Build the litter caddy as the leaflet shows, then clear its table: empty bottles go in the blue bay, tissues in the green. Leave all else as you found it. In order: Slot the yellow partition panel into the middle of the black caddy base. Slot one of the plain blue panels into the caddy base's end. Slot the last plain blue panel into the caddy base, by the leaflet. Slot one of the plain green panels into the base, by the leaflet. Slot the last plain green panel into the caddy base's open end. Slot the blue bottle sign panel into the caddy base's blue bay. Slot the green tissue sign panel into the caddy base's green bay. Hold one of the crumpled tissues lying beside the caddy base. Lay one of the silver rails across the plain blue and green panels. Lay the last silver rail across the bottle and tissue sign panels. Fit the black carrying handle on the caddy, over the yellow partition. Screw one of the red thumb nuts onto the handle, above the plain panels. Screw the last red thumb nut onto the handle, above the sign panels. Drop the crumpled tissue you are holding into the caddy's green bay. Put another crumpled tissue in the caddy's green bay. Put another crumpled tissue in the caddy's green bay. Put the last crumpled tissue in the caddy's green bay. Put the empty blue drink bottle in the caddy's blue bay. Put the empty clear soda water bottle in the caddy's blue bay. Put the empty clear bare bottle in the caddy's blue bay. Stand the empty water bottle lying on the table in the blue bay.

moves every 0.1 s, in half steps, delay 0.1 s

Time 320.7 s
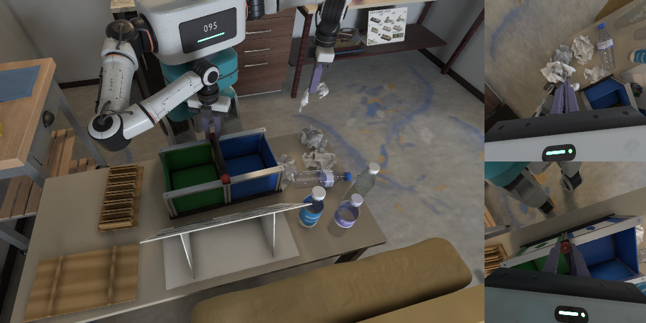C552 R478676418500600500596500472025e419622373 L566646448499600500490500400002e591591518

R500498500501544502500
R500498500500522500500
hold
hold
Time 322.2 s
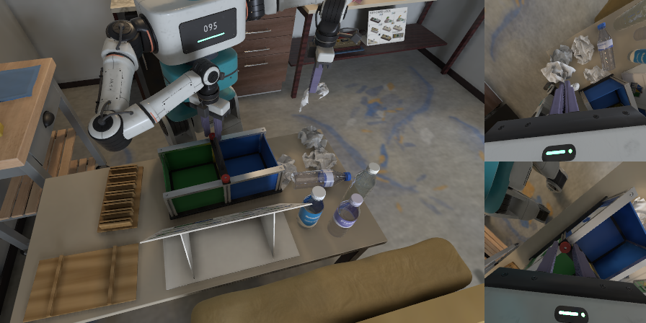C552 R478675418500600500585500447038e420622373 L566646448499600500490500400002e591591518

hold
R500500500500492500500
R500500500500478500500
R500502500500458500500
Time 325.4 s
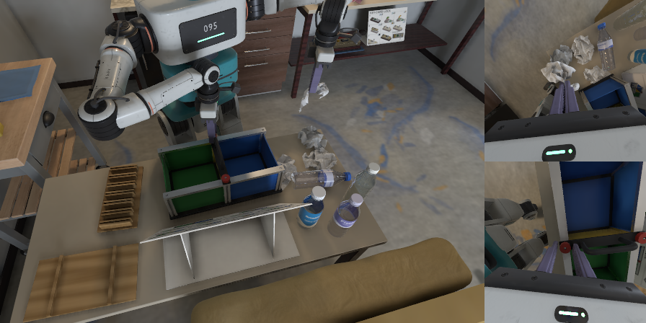C552 R478675418500600500508500400038e420609371 L566646448499600500490500400002e591591518

R500500500500448500500
R500500500500468500500
hold
hold
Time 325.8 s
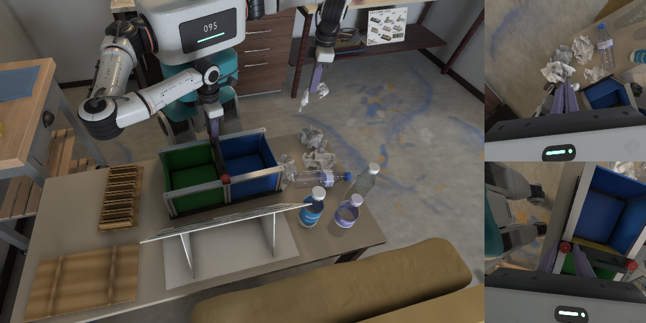C552 R478675419500600500541500409038e420609371 L566646448499600500490500400002e591591518

R500500500500500500500
R500500500500500500462
hold
hold
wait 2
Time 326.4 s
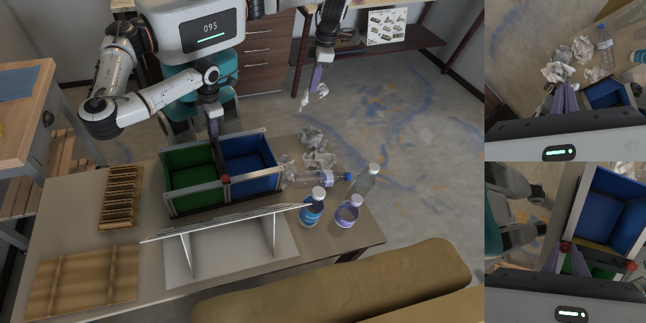C552 R478675419500600500542500409026e420609371 L566646448499600500490500400002e591591518

hold
R500500500500508500500
R500500500500524500500
R500500500500544500500
R500500500500562500500
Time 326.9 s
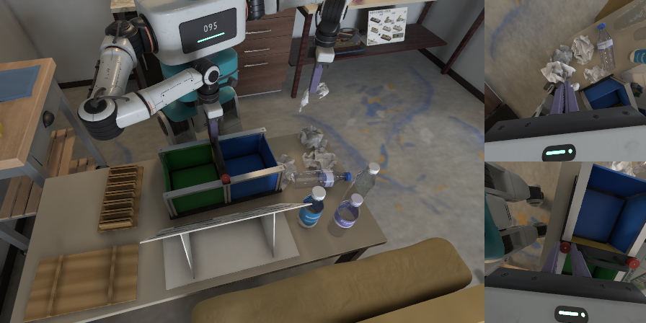C552 R478675418500600500534500406026e420609371 L566646448499600500490500400002e591591518

R500500500500580500500
R500500500500596500500
R500500500500604500500e500498500
R500500500500604500500
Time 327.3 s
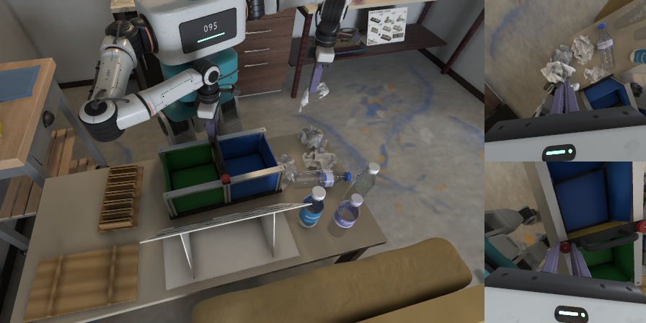C552 R478675418500600500486500401026e420611371 L566646448499600500490500400002e591591518

R500500500498604501500
R500500500498606501500
R500500500498606501500
R501498502498606501500
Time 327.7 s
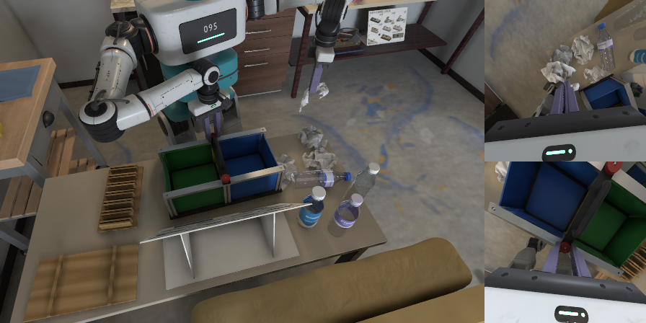C552 R478675418500600500414500450026e420611371 L566646448499600500490500400002e591591518

R501498502498606501500
R501498502500604500500
R501498502500604500500
R501498502500606500500
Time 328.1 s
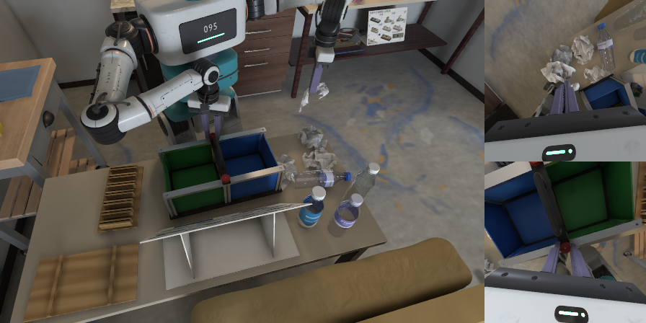C552 R478675418500600500404500527026e420613371 L566646448499600500490500400002e591591518

R501498502500606500500
R503498501500606500500
R503498501500606500500
R503498501500606500500e501504502
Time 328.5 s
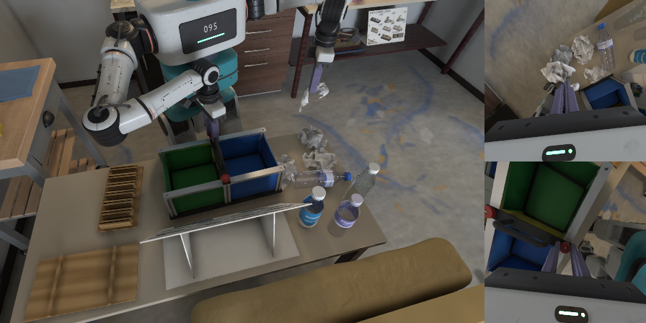C552 R478676418500600500444500583026e420616372 L566646448499600500490500400002e591591518

R503498501500606500500
R502498499498606501500
R502498499498606501500
R502498499497606499500
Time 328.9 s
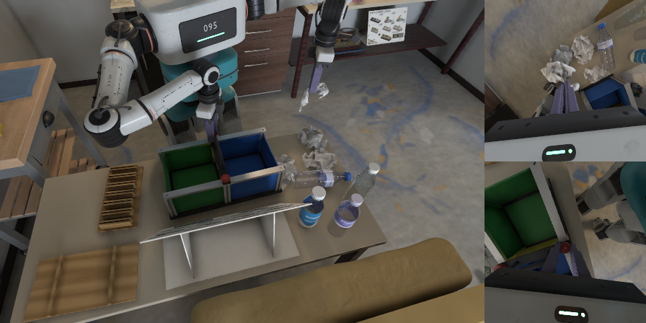C552 R478676418499600501531500595026e420617372 L566646448499600500490500400002e591591518

R502498499497604499500
R502498499498604501500e502502499
R502498499498606501500
R502498499498606501500
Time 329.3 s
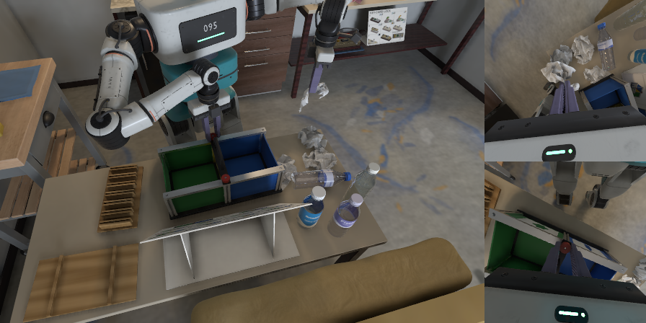C552 R478676419500600501585500553026e419620373 L566646448499600500490500400002e591591518

R502498499498600501500
R502498499498588501500
R502498499498572501500
R500498500498552501500
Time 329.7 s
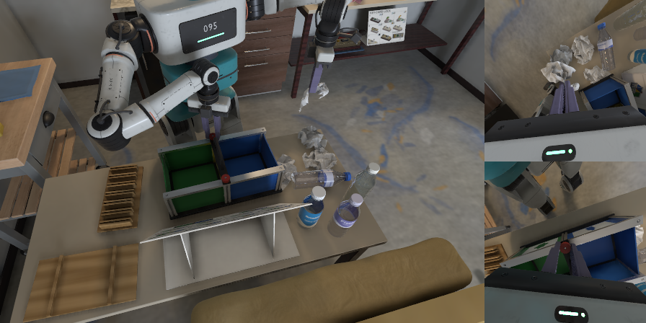C552 R478676419500600501596500472026e419622373 L566646448499600500490500400002e591591518

R500498500498532501500
R500498500500514500500
hold
hold
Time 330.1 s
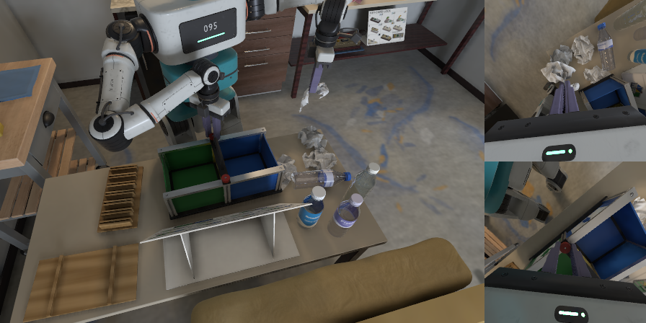C552 R478676419500600500585500447026e420623373 L566646448499600500490500400002e591591518

R500498500501500502512
hold
hold
hold
R500500500500490500500
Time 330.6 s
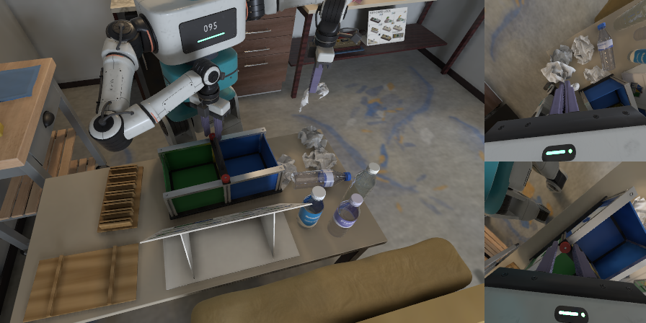C552 R478675419500600501585501447038e420623373 L566646448499600500490500400002e591591518

R500502500500476500500
R500502500500458500500
R500500500500438500500
R500500500500418500500
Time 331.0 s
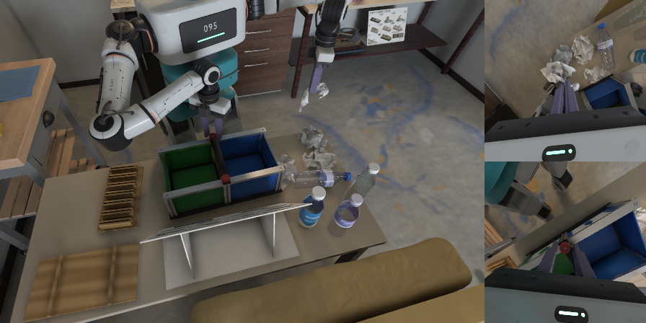C552 R478676419500600500593501463038e420622373 L566646448499600500490500400002e591591518

R500500500500404500500
R500500500502414499500
R500500500502440499500
R499500498500458500500
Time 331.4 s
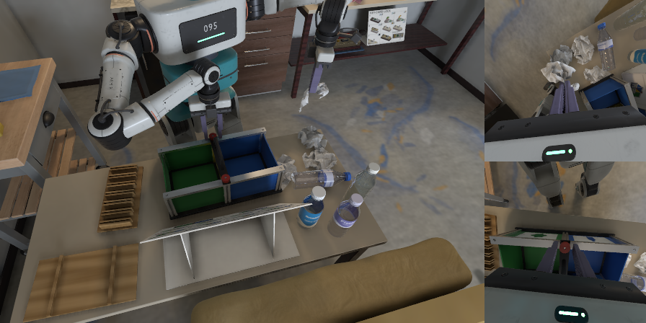C552 R478676419500600500597500526038e420621373 L566646448499600500490500400002e591591518

R500500500500464500500
R500500500500466500500
R500500500500466500500e498488496
R500500500500450500500
